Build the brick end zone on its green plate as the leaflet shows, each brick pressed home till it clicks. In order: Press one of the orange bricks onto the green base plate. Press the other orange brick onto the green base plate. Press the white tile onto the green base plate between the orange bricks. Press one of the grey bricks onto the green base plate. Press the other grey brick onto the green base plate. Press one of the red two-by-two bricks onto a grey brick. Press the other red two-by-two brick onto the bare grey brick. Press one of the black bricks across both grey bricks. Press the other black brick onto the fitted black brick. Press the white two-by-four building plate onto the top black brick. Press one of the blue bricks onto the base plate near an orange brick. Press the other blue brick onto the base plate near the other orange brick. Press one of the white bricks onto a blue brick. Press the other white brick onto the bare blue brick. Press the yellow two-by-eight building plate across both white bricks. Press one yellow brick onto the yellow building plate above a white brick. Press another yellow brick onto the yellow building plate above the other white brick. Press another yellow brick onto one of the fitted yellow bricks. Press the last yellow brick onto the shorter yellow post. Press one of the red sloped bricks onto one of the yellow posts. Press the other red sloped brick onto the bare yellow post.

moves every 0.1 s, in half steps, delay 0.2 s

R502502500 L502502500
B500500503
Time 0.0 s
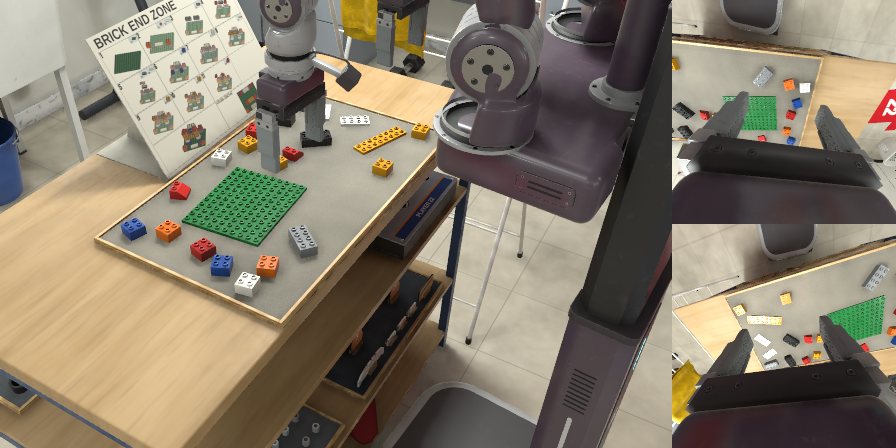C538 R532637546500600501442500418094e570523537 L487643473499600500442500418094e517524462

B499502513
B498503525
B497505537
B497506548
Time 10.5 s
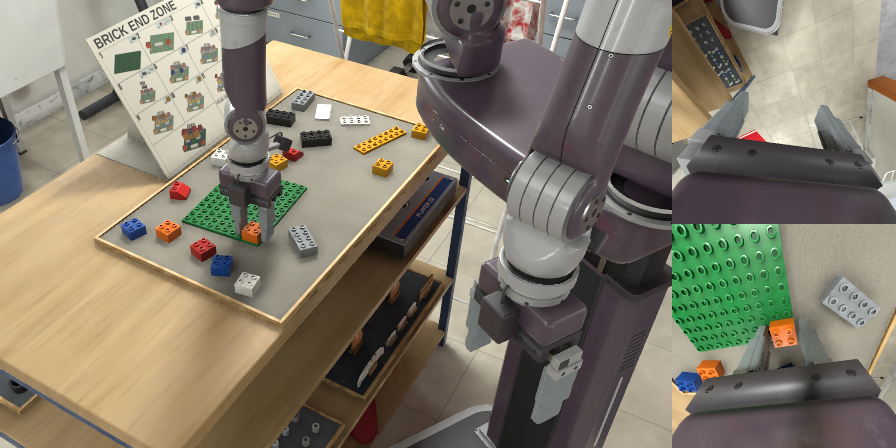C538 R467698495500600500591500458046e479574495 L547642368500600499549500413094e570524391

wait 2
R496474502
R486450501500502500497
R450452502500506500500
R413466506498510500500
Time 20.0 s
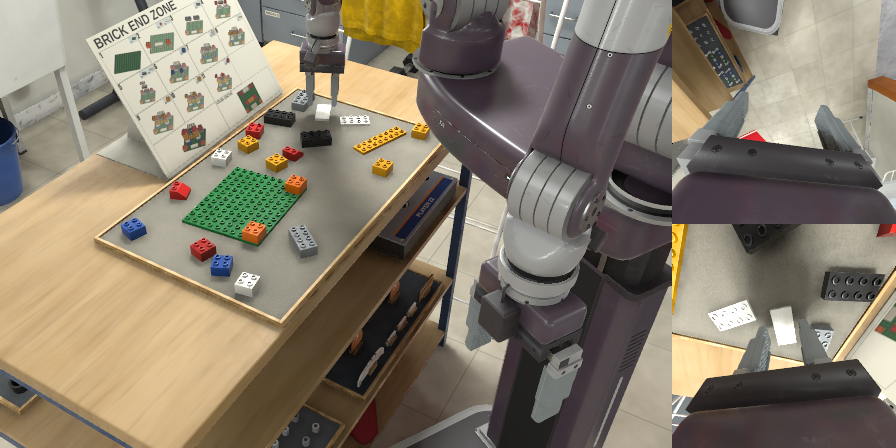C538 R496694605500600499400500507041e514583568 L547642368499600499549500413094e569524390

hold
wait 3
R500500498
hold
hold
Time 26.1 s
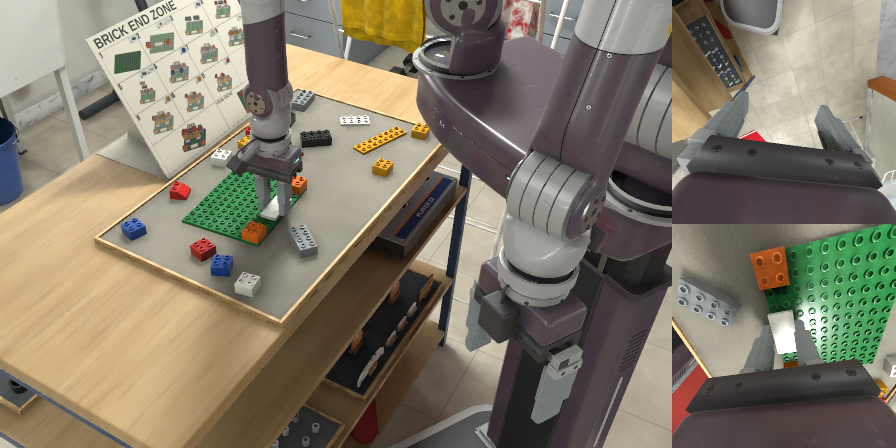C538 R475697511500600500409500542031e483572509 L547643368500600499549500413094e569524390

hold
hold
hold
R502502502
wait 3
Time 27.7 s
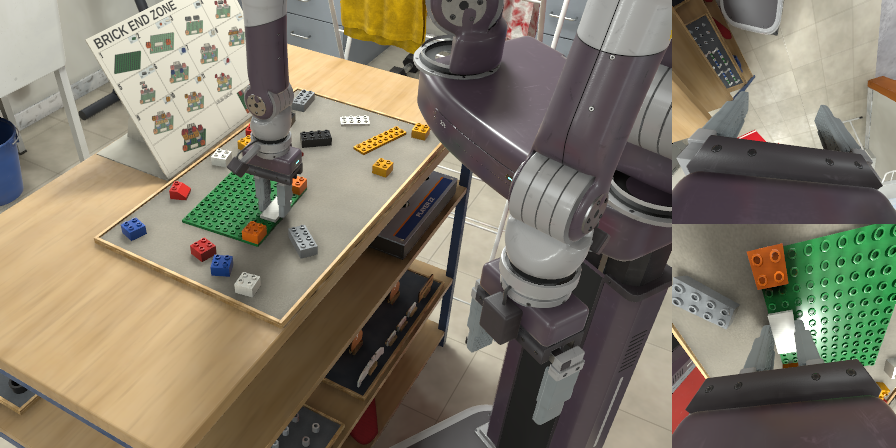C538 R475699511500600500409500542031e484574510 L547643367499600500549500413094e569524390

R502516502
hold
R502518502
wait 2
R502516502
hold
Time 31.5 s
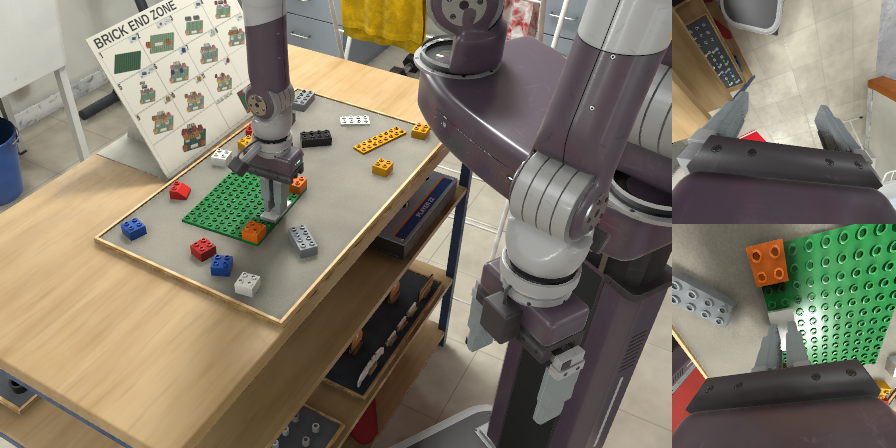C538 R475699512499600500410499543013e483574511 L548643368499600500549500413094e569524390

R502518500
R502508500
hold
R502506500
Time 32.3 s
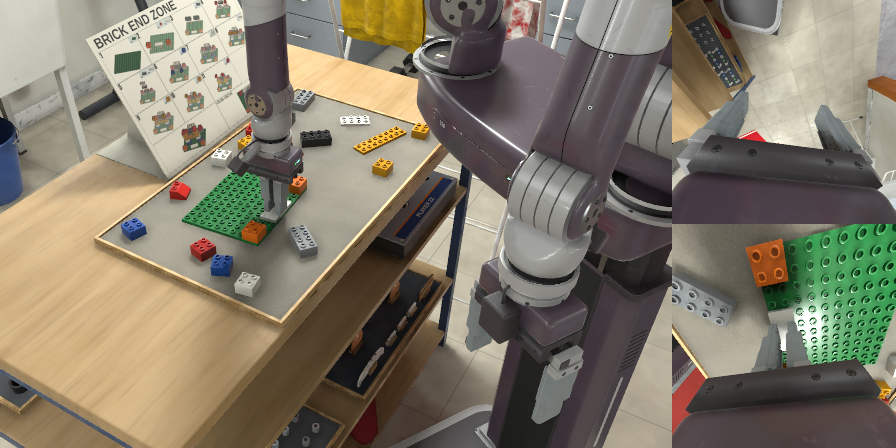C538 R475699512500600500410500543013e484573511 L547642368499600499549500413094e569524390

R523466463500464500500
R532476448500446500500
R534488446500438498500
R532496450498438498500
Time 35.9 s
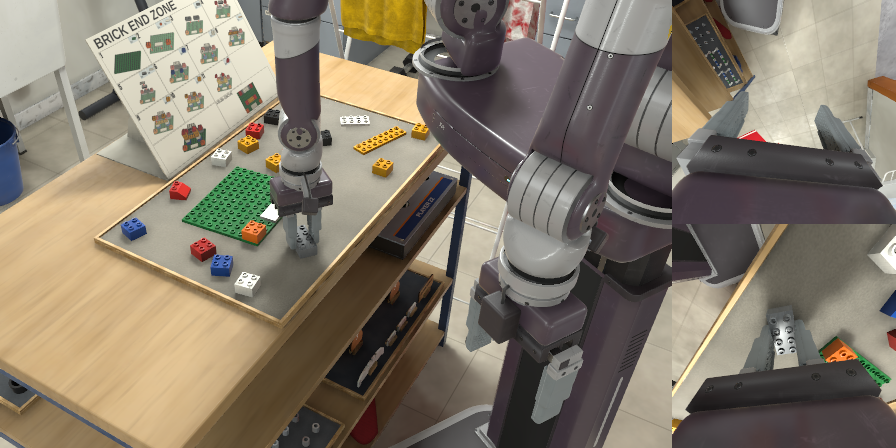C538 R488700490500600500408500462031e497574491 L547643368499600499549500413094e569524390

R482456523500508500490
R463456547500520500490e461454539 Le498500500
R443466570500532500500e434462559 Le502500500
R434480584500542500500e421476573 Le504500502
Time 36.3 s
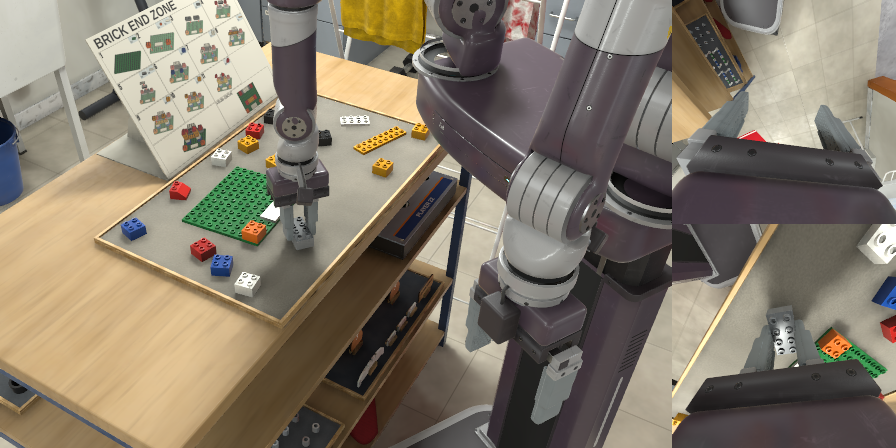C538 R486695492500600500406500465030e496569493 L547643368500600500549500413094e569524390

R434494590500550500500
R434502590500554500500
R434506590502554500500e467512566 Le502500500
R434510590502550500500
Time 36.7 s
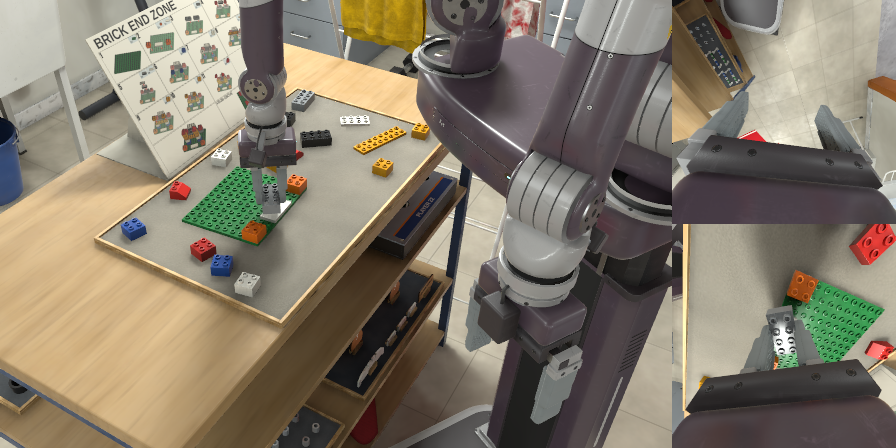C538 R472689509501600499400501494030e484564508 L547643368499600500549500413094e569524391

R434514588502544502500
R445518572502534502500
R460524551502522502500
R476524528502512502500
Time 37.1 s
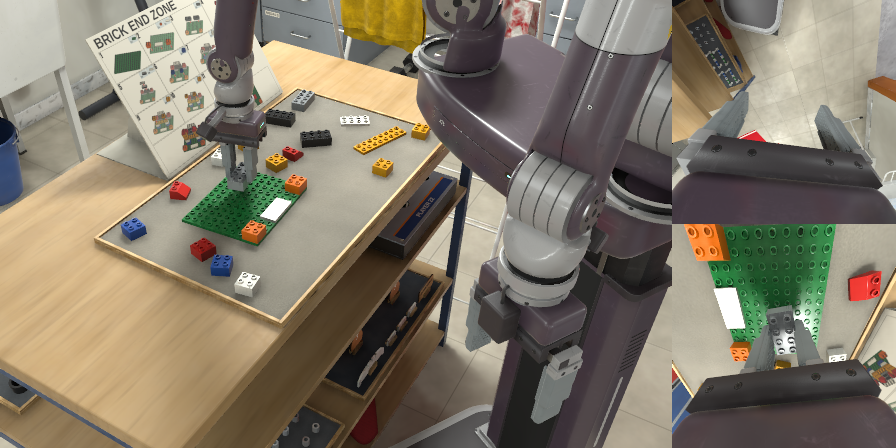C538 R457690529501600499405501531030e479569522 L547643368499600500549500413094e569524391

R491520513502506500500
R498512506
hold
R500502500
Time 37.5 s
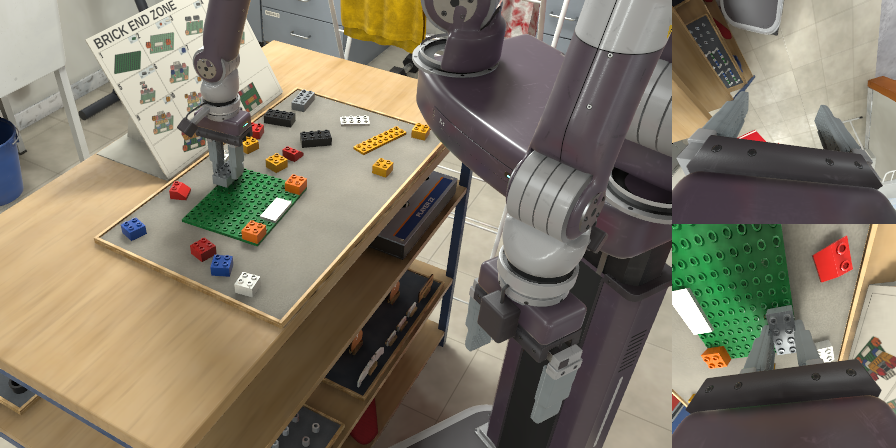C538 R451695536501600500409501542030e478576526 L547642368499600499549500413094e569524391

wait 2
R502502502
R504502504
R504504504
R502506504
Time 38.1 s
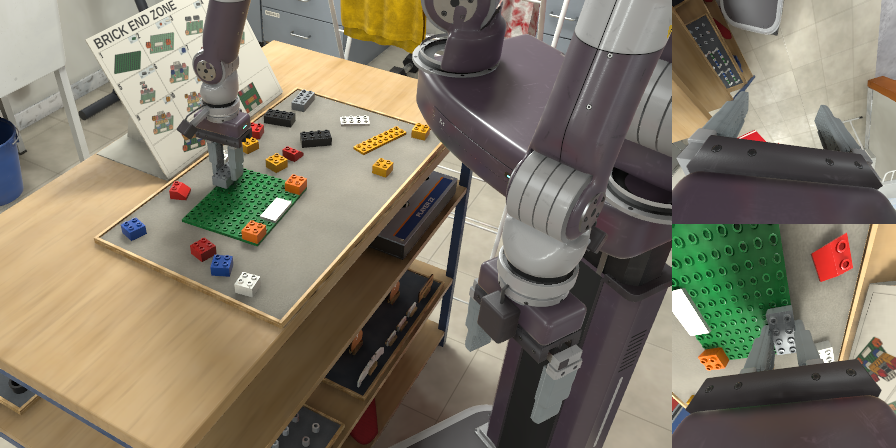C538 R451696537500600500409500542030e478577526 L547643368500600499549500413094e569524391

R502508504
R504510504
R504514502
R504520500
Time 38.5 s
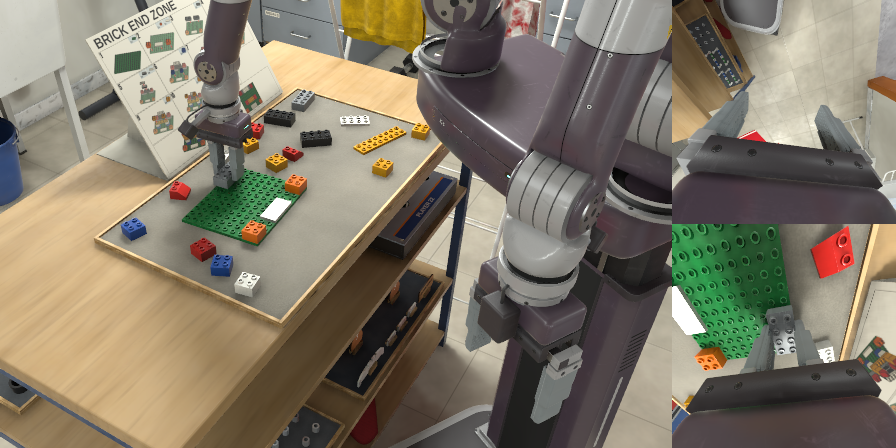C538 R451697538500600500409501542030e478578527 L547643368500600499549500413094e569524391

R504528500
R504536500
hold
R504534500
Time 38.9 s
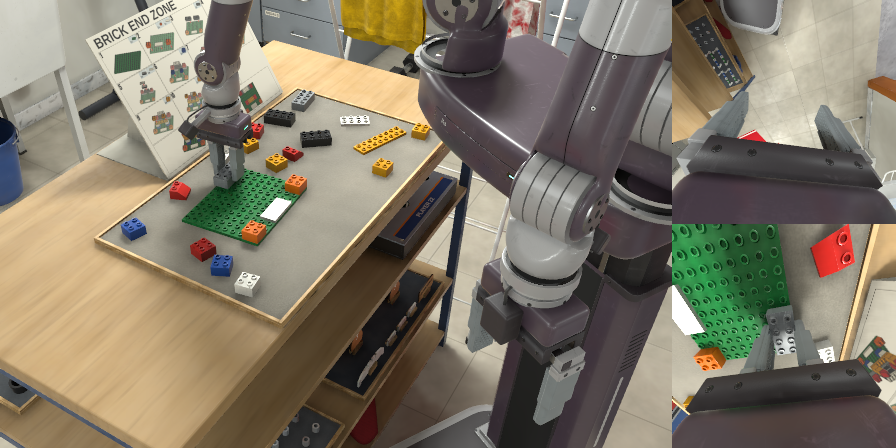C538 R451697538500600500409500542030e478578527 L548643367499600500549500413094e569524391

R504524500
R504512500
R504510500
hold
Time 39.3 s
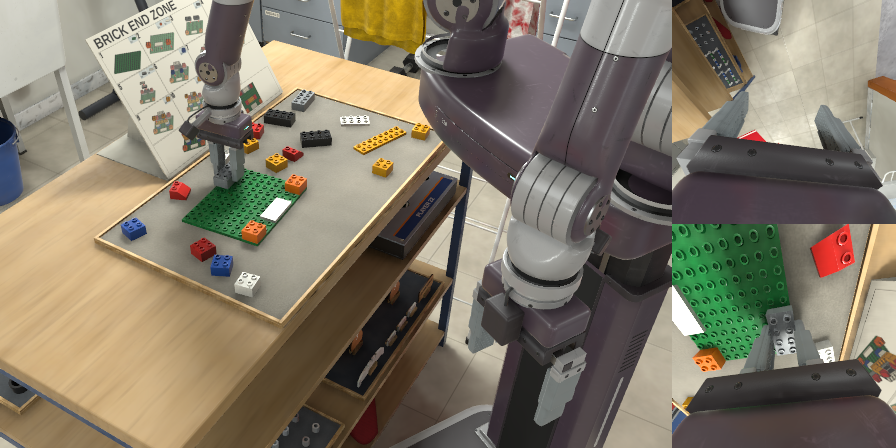C538 R451697538500600500409500542030e478578527 L547643367499600500549500413094e569524391

hold
R504504500500500500500
R504498500
hold
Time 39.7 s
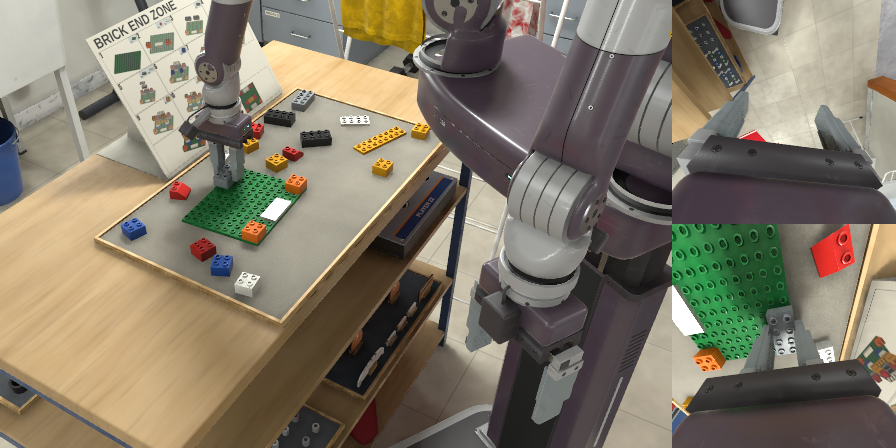C538 R451697538500600500409500542030e478578527 L547643368499600499549500413094e569524391

R502500498
R502504498
R502508498
R500512500
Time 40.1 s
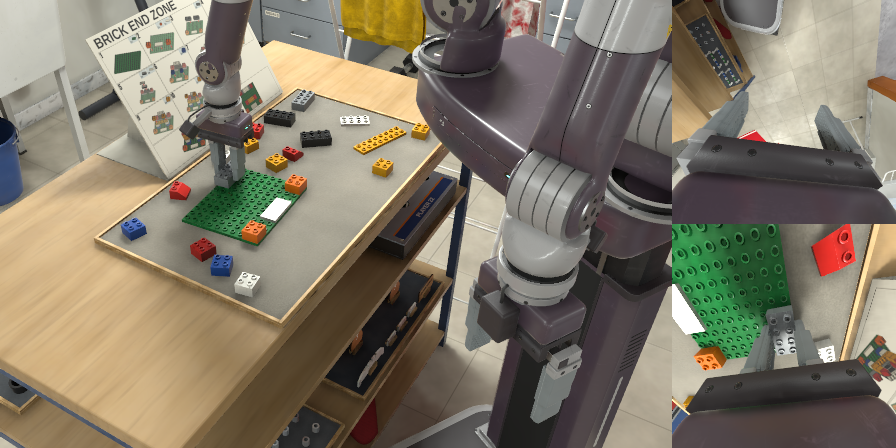C538 R451697538500600500409500542030e478577527 L547642368500600499549500413094e569524391

R502518500
R502526500
R502532500
R502528500
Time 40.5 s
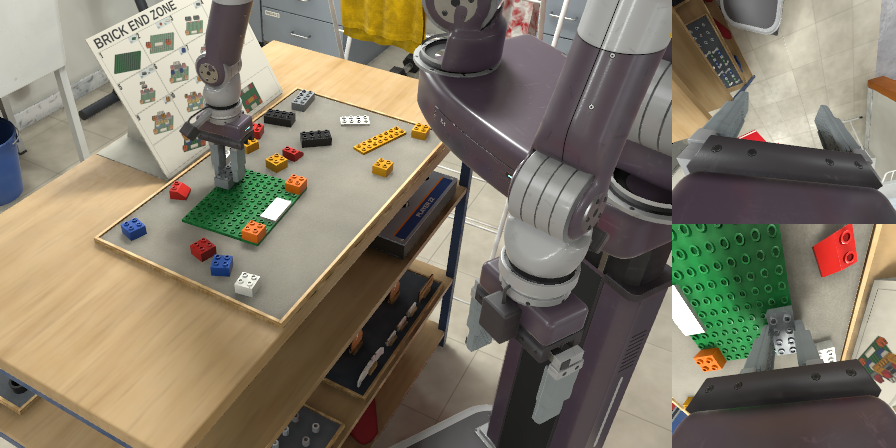C538 R451697538500600500409500542030e478578527 L547642368499600499549500413094e569524391

R502526500
R502516500
R502504500
R502502500
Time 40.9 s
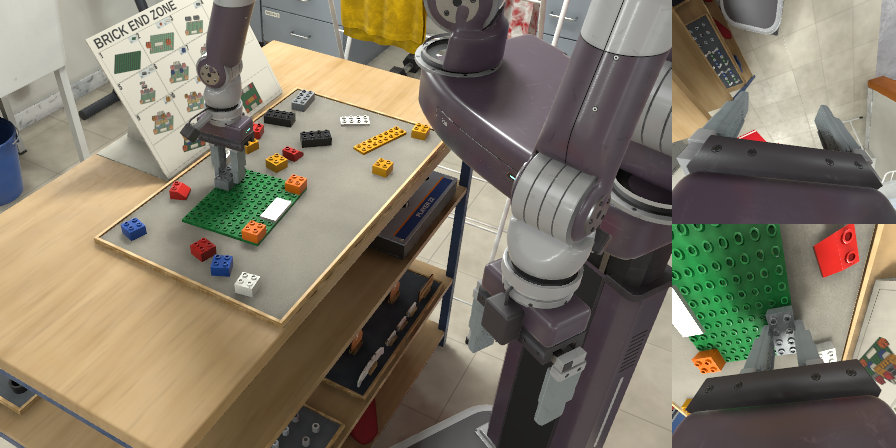C538 R451698538500600500409500542030e478579527 L548643367499600500549500413094e569524391

hold
hold
hold
hold
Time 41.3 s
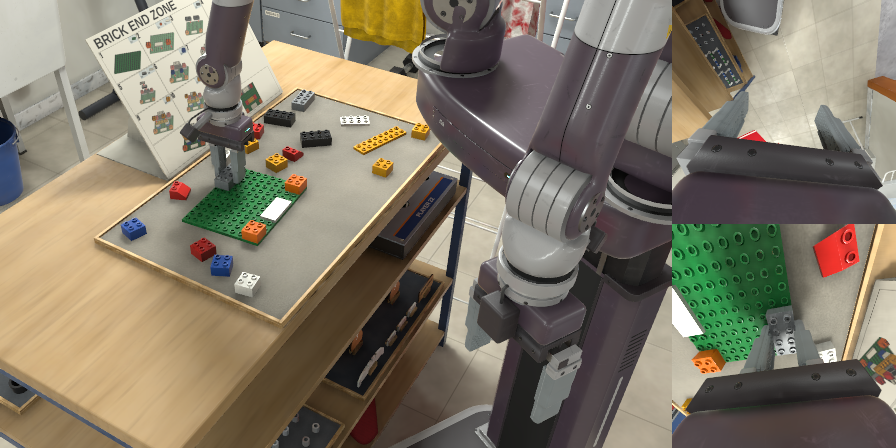C538 R451698538500600500409500542030e478579527 L547642368500600499549500413094e569524391

hold
R500502500500500500516
hold
hold
hold
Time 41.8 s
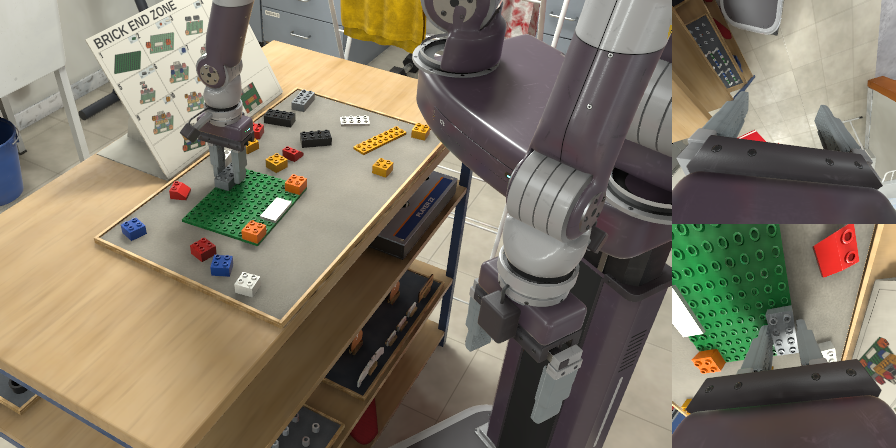C538 R451698538500600500409500542046e478579527 L547642368500600499549500413094e569524391

hold
hold
hold
R502502498
R504502498
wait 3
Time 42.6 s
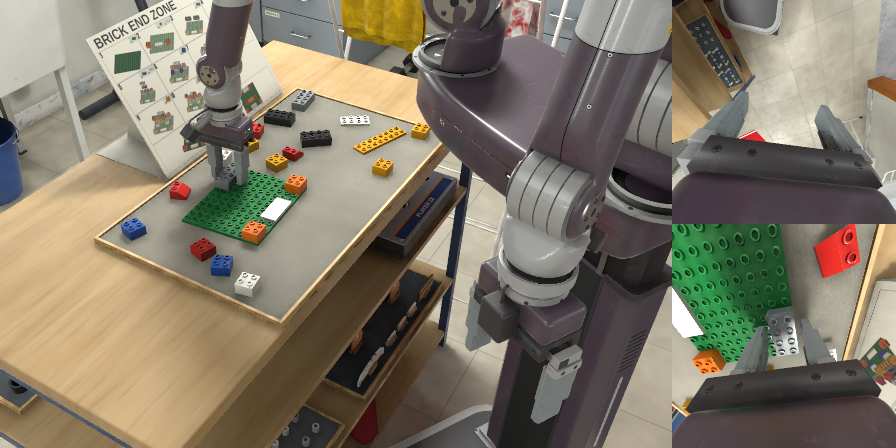C538 R451698538500600500409500542046e478579527 L547642368500600499549500413094e569524391

R504472506500500500497
R509446519
R524450556500498500500
R542468593
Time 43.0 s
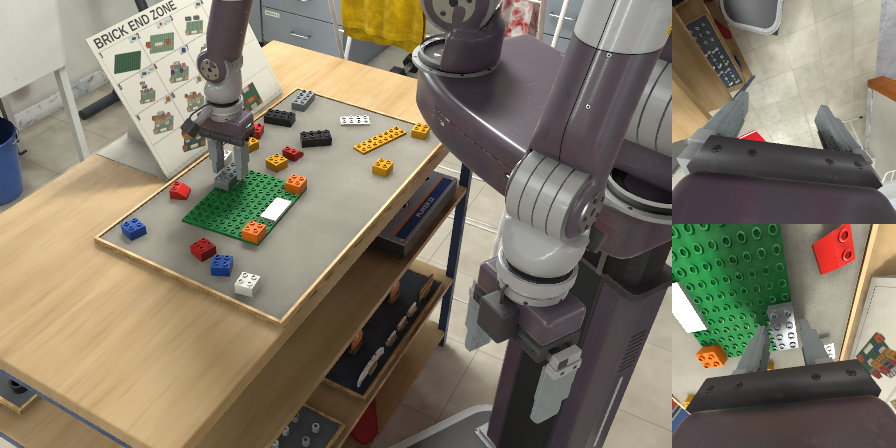C538 R452694539499600500409499542043e479576527 L547642368500600499549500413094e569524391

R548482612498498498500
R548490616500496500500
R550494616
R552498616500496498500
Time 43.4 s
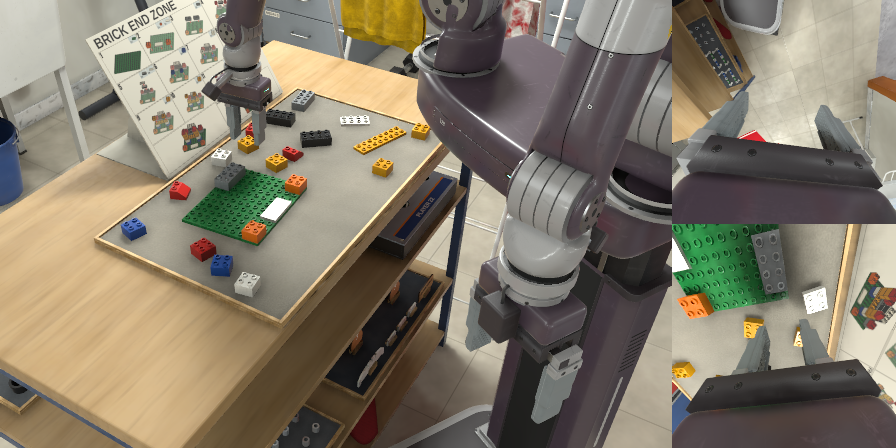C538 R460687559500600499409500540043e486570538 L547642368499600499549500413094e569524391

R552502616500496498500
R550506616502496500500
R550510616
R550512614502498500500
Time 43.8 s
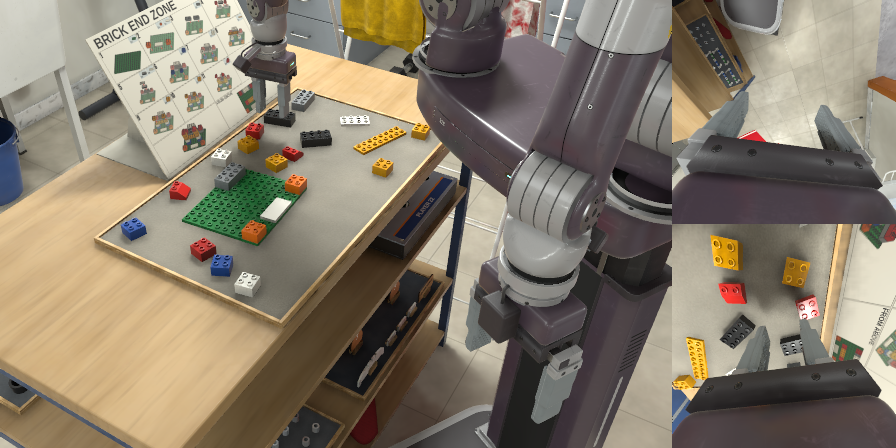C538 R471687584500600499407500538043e496573553 L547642368499600500549500413094e569524391

R545516603502496500500
R540520591
R529524568
R519524543
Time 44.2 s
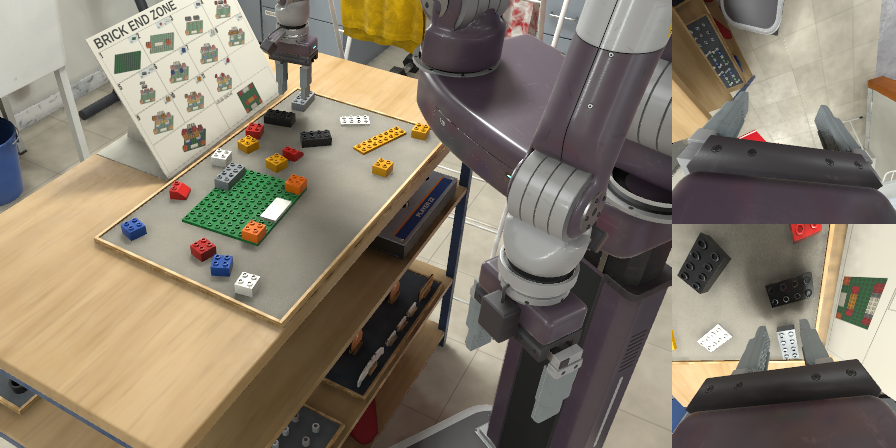C538 R481689608500600499407500536043e506584565 L547642368499600500549500413094e569524391

R511516521
hold
R500502502
hold
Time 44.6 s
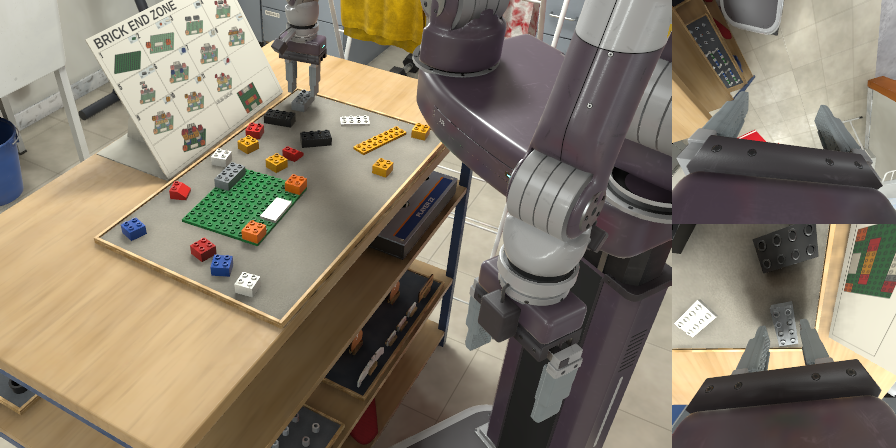C538 R485693616500600499407500536043e511594568 L547642368499600499549500413094e569524391

hold
hold
hold
R500510500
R500520500
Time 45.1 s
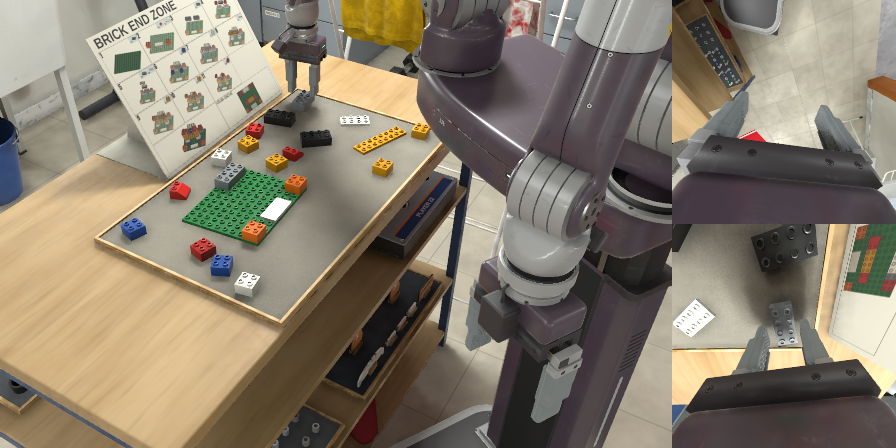C538 R485693617500600500407500536043e511595568 L547642368499600499549500413094e569524391

R502526498
R502524498500500500497
R500518498
R500510498500500500497
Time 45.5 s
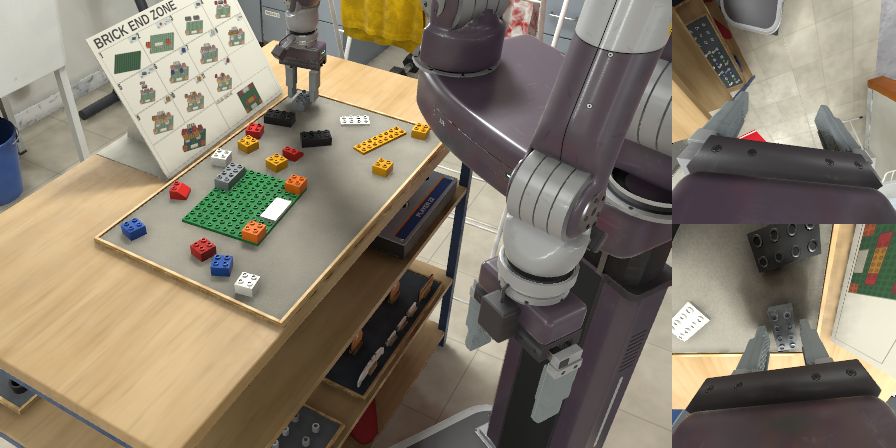C538 R485697617500600500407500536043e511598568 L547642368499600499549500413094e569524391

hold
R502502500502500500497
hold
R500500498500500500497
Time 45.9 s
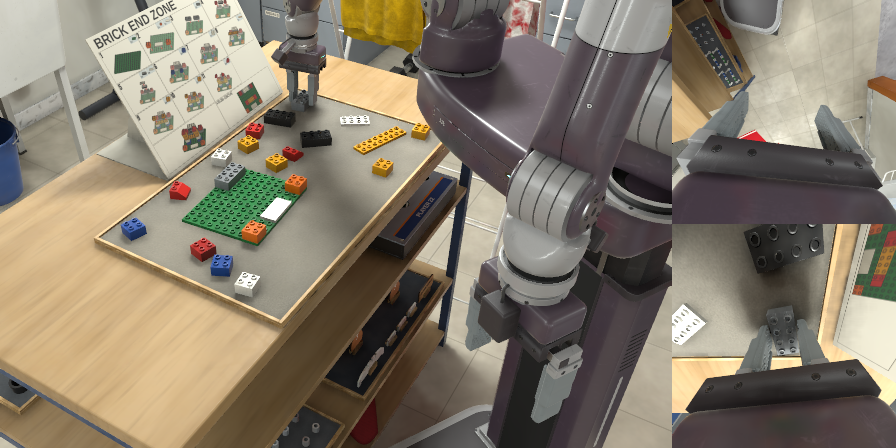C538 R485699617500600500407500536034e511601568 L547642368499600499549500413094e569524391

hold
R500502500500500500497
hold
hold
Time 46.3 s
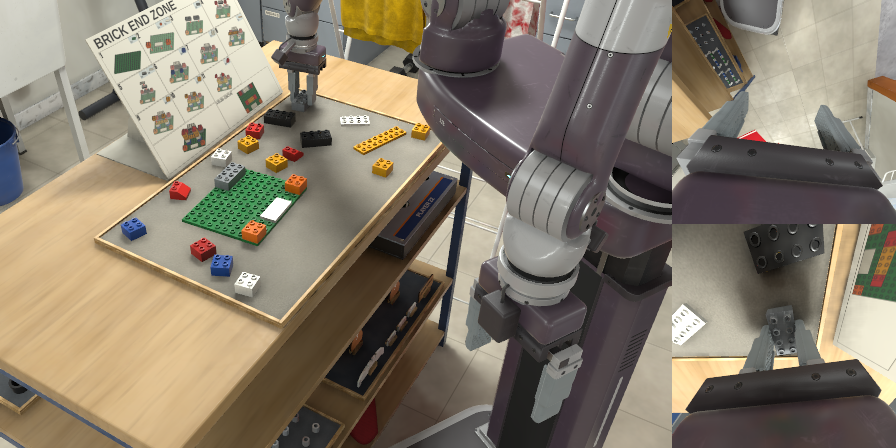C538 R485699617500600500407500536031e511601568 L547642368499600499549500413094e569524391

R497478488500500500490
R490456471500500500490
R474456442500500500490
R462468411500502500500
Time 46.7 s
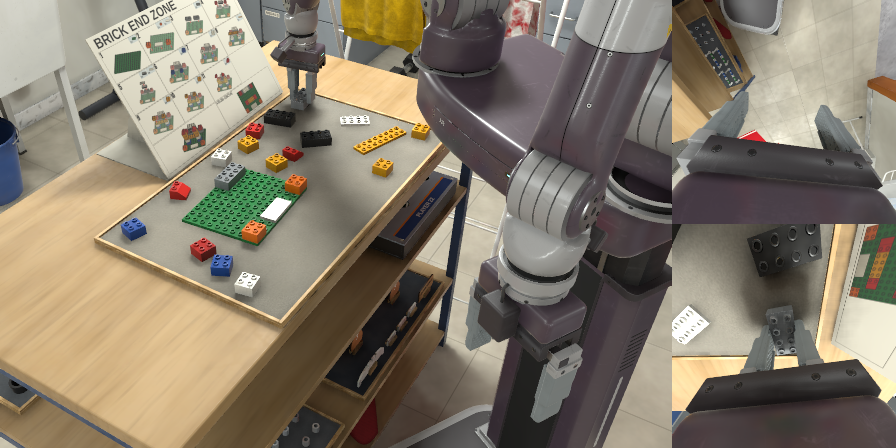C538 R484696615500600500407500536030e510598568 L547642368500600499549500413094e569524391

R457480397
R455490395498502500500
R453496394
R453496392498502500500
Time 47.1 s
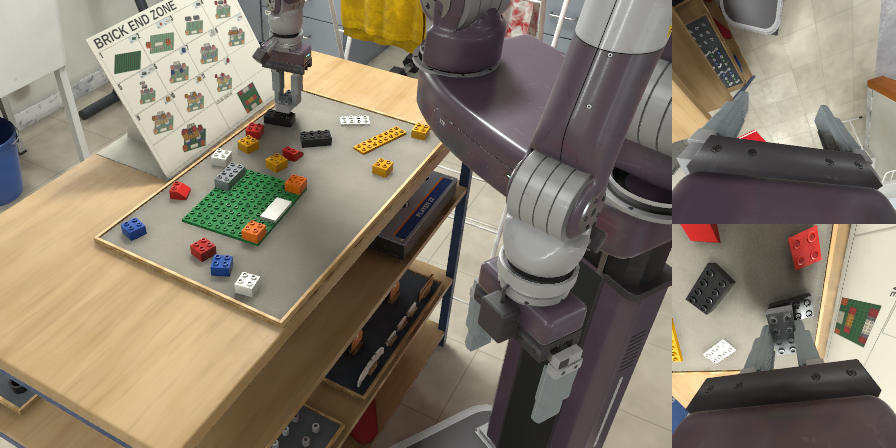C538 R476690596500600501407499536030e503581561 L547643368500600499549500413094e569524391

R455496393498504500500
R455498393
R455500393498502500500
R455500393498502500500
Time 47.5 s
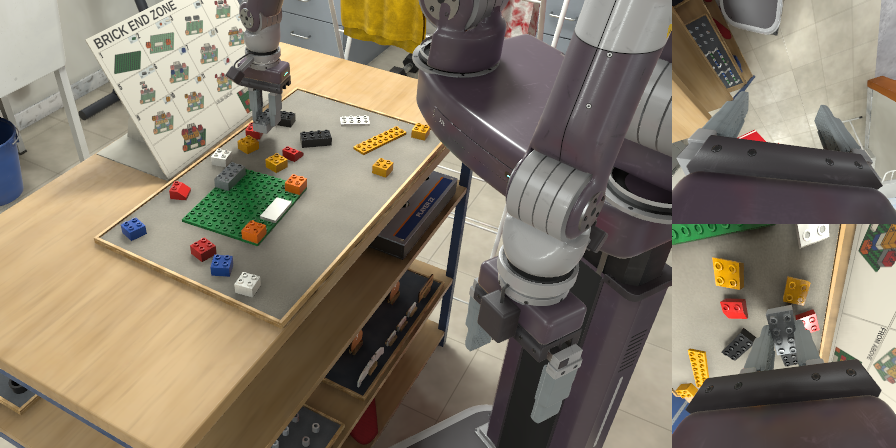C538 R466689573500600501408500538030e494574550 L547642368500600499549500413094e569524391

R453500394498504500500
R455502393
R453500392
R453500394500502502500
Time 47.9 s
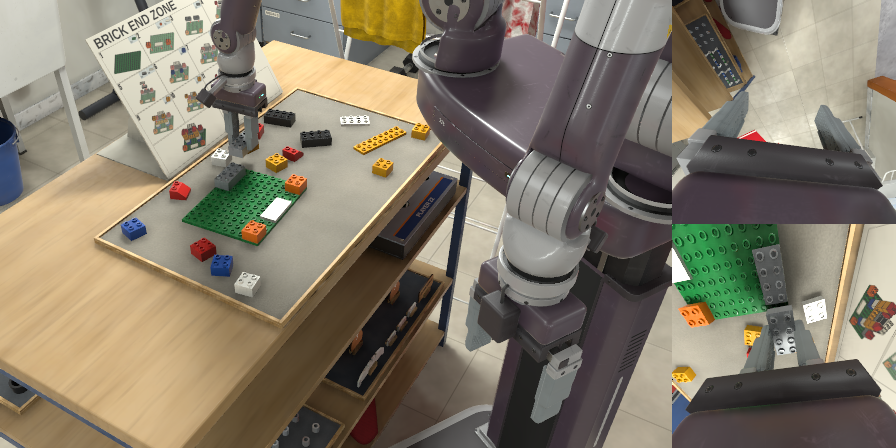C538 R456689550501600500409500540030e485571536 L547642368500600499549500413094e569524391

R453504394
R457508397498502500500
R466518417
R474530440
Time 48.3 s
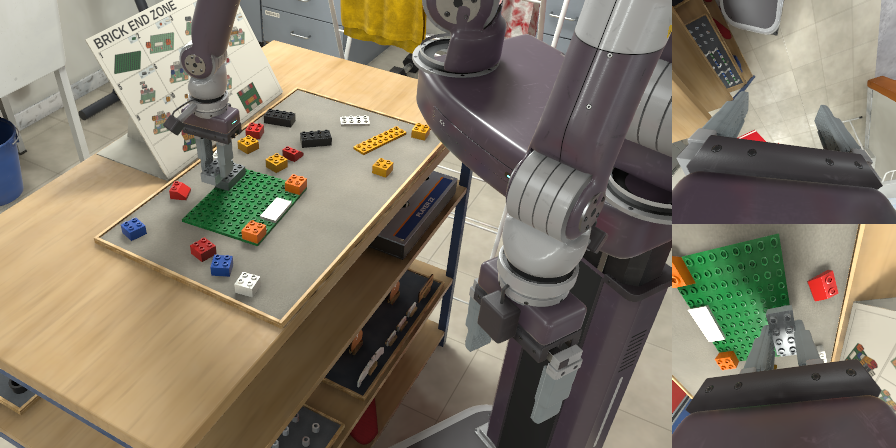C538 R445689524501600501409500542030e476572516 L547643368500600499549500413094e569524391

R484530465
R495524484
hold
R500504498
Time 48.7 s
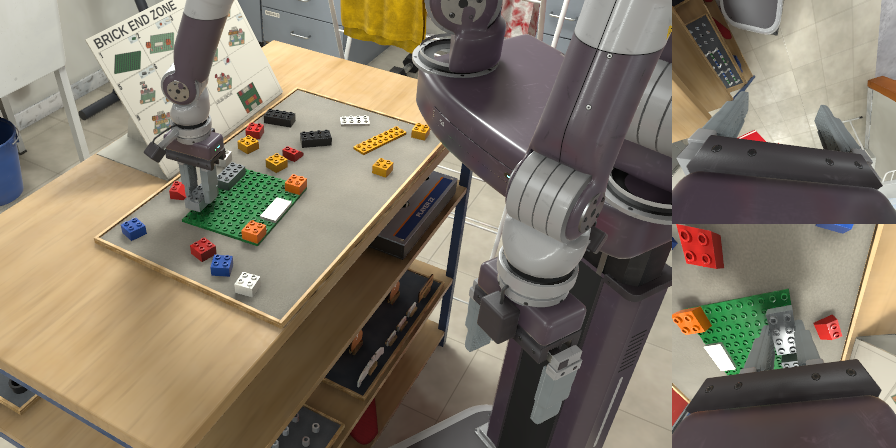C538 R441694516501600500409501542030e474577510 L547643368500600499549500413094e569524391

hold
hold
R502504502
R502508502
R504510504500502502500
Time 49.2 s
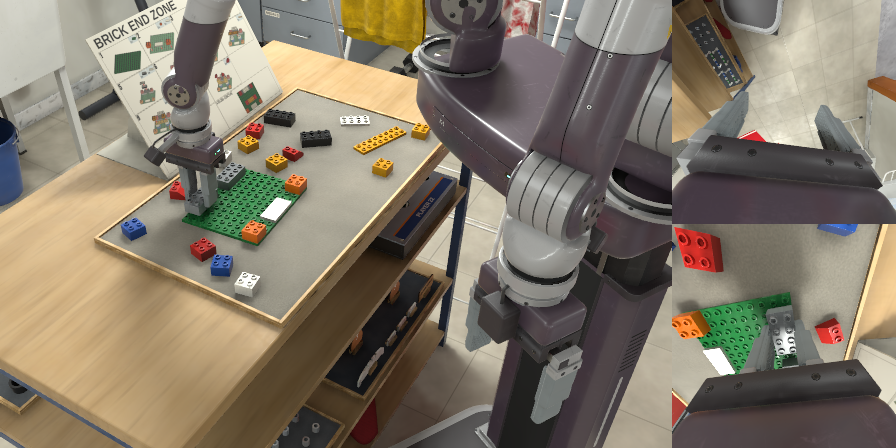C538 R441695515500600500409500542030e474578510 L547643368500600499549500413094e569524391

R504512504
R504514502500500500500
R504520502
R504526502
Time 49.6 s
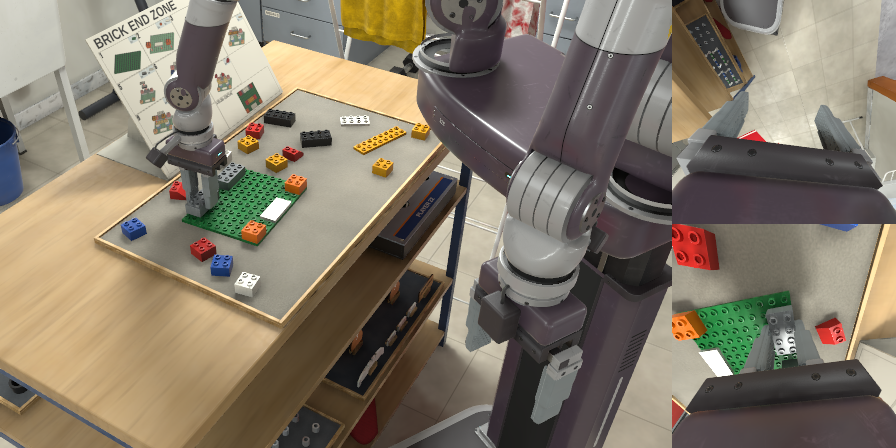C538 R441697516499600500409500542030e473579511 L547642368499600499549500413094e569524391

R504534500
R504530500
R504528500
R504518500
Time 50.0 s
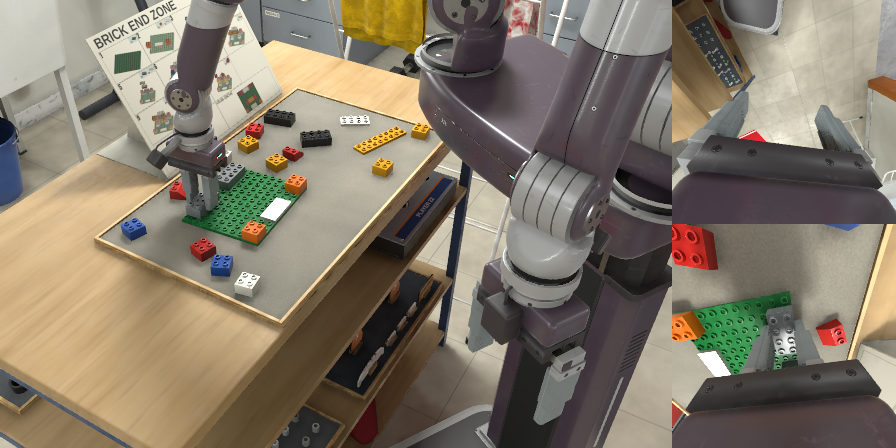C538 R441698516499600500409499542030e473581511 L548643367499600500549500413094e569524391

R504508500
R502504500
hold
hold
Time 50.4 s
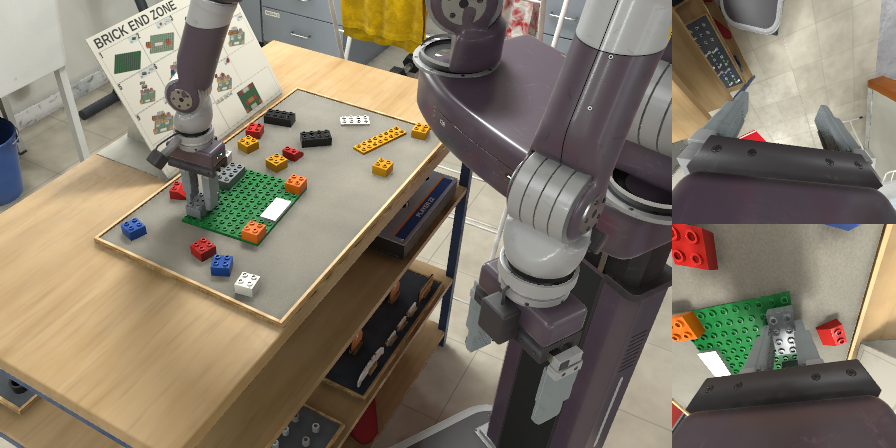C538 R441698516499600500409499542030e473580511 L547643368500600499549500413094e569524391

hold
R502504500500500498516
hold
hold
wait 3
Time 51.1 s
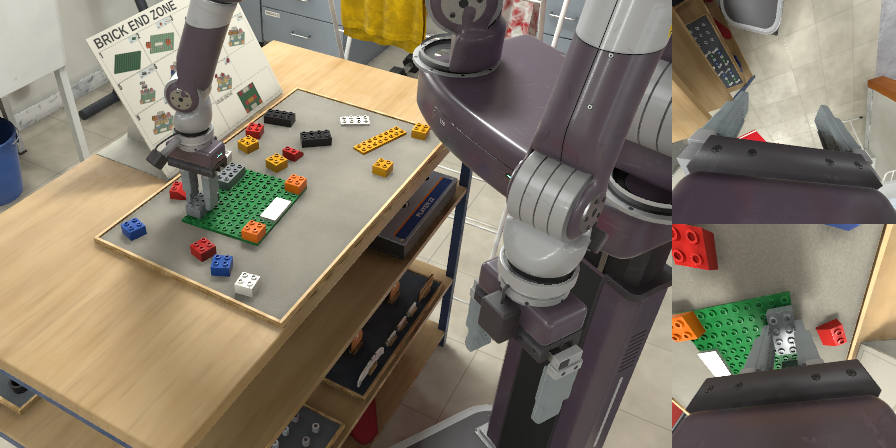C538 R441698516500600500409500542030e473580511 L547642368499600499549500413094e569524391

hold
hold
R502472496500496500500
R503448486500488500500
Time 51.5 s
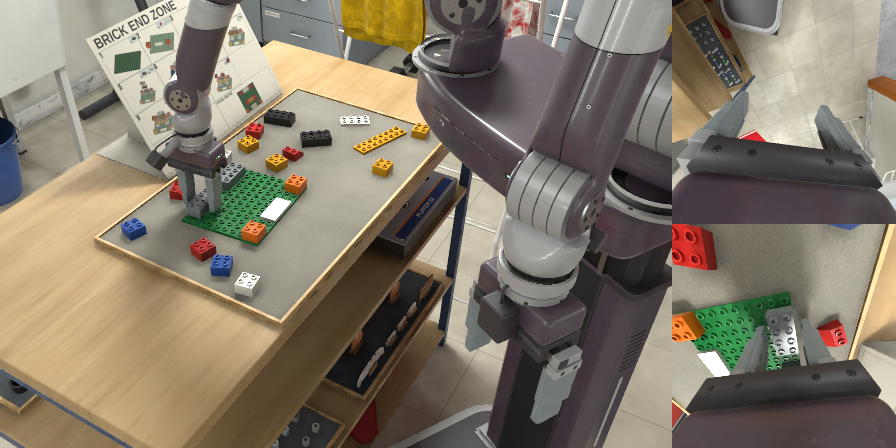C538 R441698516500600500409500542046e473581511 L547642368500600499549500413094e569524391

R507454462500464500497
R510472439500438500500
R511486435500426500500
R510496439500424500500
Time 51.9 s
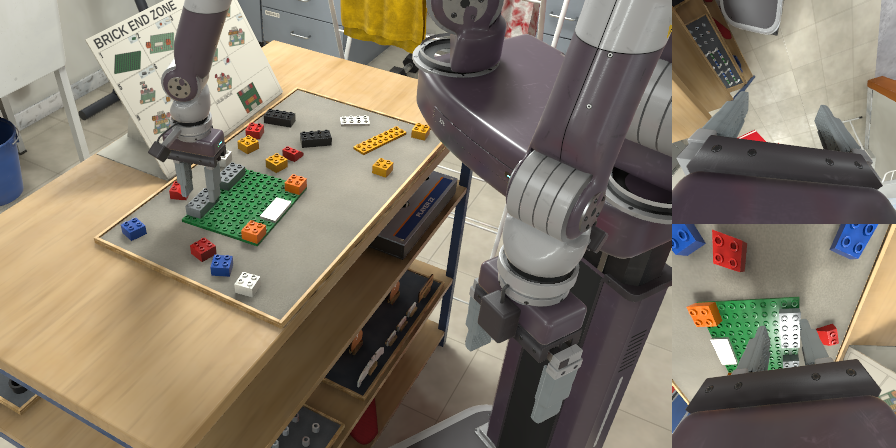C538 R442690510500600500403500523043e475573507 L547642368500600499549500413094e569524391

R510504443498424500500
R508506442498426500500
R508510442498432500500
R510514447498440500500
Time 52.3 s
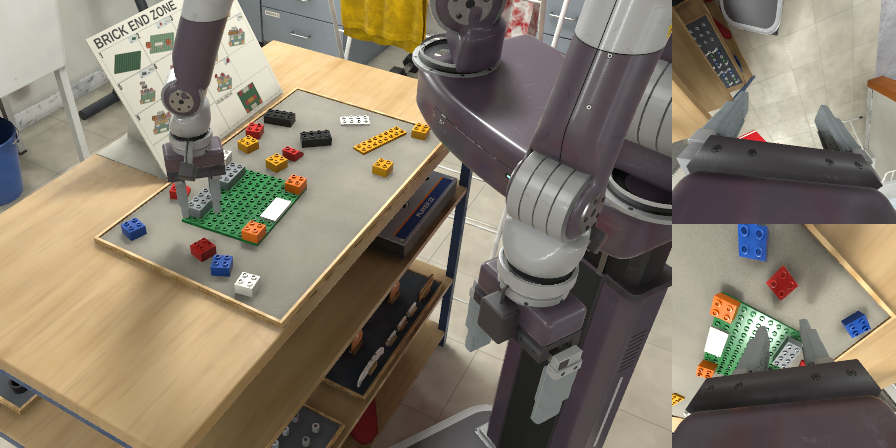C538 R444689496500600500406500466043e475570498 L547643368500600499549500413094e569524391

R507522456500456500500
R506526466500470500500
R505516482498484500500
hold
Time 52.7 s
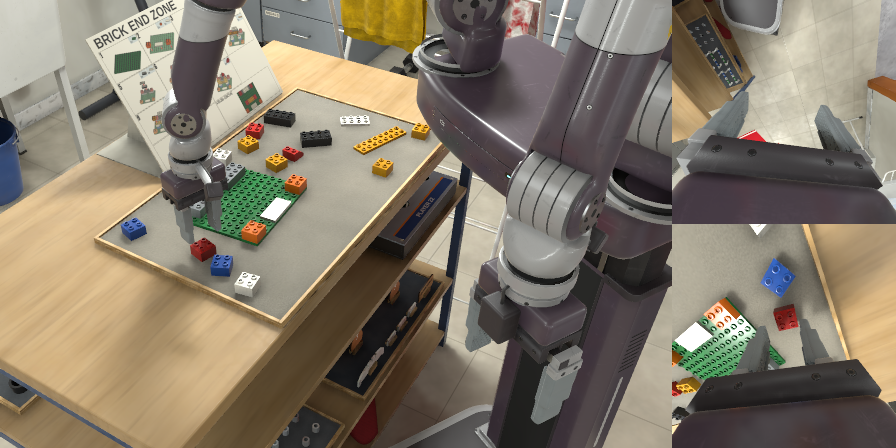C538 R446692486500600501427500432043e475573490 L547643368500600499549500413094e569524391

hold
R502502500
hold
R500506500
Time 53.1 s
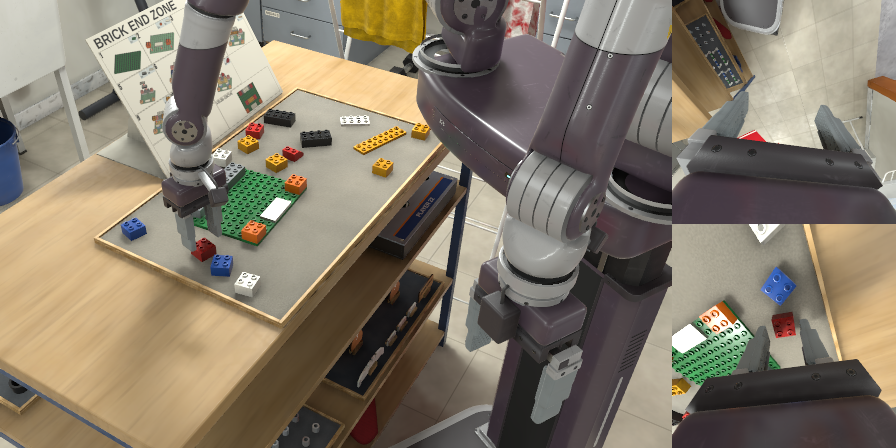C538 R446693484500600500430500428043e475574488 L547643368500600499549500413094e569524391

R500516502500502500500
R500524504
R500526502
R502520500500500500497
